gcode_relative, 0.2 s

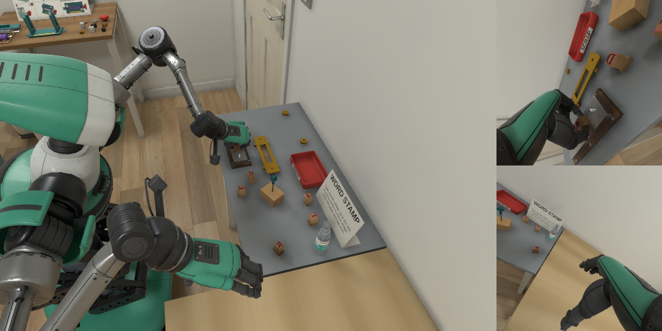R 491 -359 226, 0 0 -100, 100 0 0, 96, tips 15 -12 123, 21 106 124, 4 106 125, -13 107 122, -28 104 102. L 553 191 39, -5 51 -86, -100 -7 2, 12, tips 16 -27 124, 17 -64 126, 6 -45 63, -10 -43 56, -22 -42 51. Camera 520 -605 765, 6 69 -72, 99 -10 -1

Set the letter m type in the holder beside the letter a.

T2 G91 G1 X0.0 Y-0.1 Z0.0 A0.0 B0.0 C0.0 S19.2
T2 M100 (thumb) -0.1 2.4 0.0
T2 M100 (index) -1.1 -4.6 0.0
T2 M100 (middle) -0.4 0.5 5.8
T2 M100 (ring) 0.2 2.2 6.4
T2 M100 (little) 0.6 2.0 4.8
